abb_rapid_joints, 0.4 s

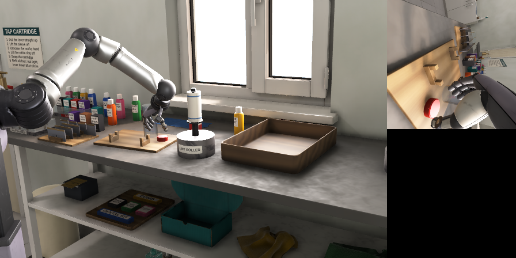R joints 130 23 -58 92 -92 74 7, 425 -493 67, 40 -28 -87, 58 82 0, 55, tips 12 5 105, 18 72 106, 3 72 106, -11 73 102. Torso joints 729. Base. Camera -1156 -516 509, 96 -7 -28, -8 -100 -4
MoveAbsJ [129.6,23.1,-58.3,91.9,-91.8,74.2,6.7], vmax, fine, tool0;
g_MoveTo 54.6;
Set_thumb [12.1,5.3,104.5];
Set_index [17.8,72.4,105.5];
Set_middle [3.2,72.5,105.5];
Set_ring [-10.6,73.1,102.3];
Set_torso [729.2];
Set_base [0.0,0.0,0.0];

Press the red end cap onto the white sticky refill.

MoveAbsJ [127.9,24.3,-56.8,89.1,-91.8,74.3,6.3], vmax, fine, tool0;
g_MoveTo 55.0;
Set_thumb [12.2,5.1,104.5];
Set_index [17.8,72.1,105.4];
Set_middle [3.3,73.0,105.5];
Set_ring [-10.6,73.3,102.3];
Set_base [-0.1,-0.2,0.0];
